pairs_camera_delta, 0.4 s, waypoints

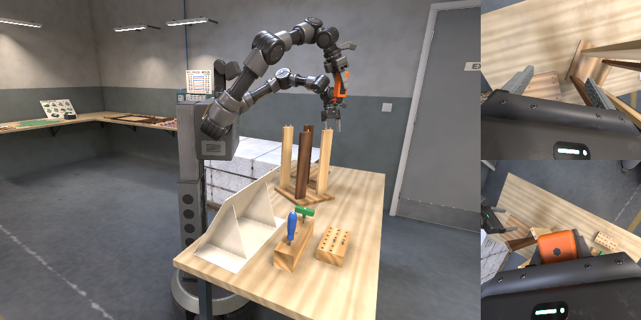R 444 -325 1151, 42 84 34, 17 30 -94, 42. L 525 -165 1511, 12 99 8, -84 15 -52, 100. Base. Camera 636, 1 -95 -30

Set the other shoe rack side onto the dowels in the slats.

R: position x=+0 y=+0 z=+0 grip=-10 | L: position x=+36 y=+80 z=+63 rotation rx=-2.5 ry=-7.5 rz=-5.6 | base forward=+0 left=+0 turn_left=+0.0
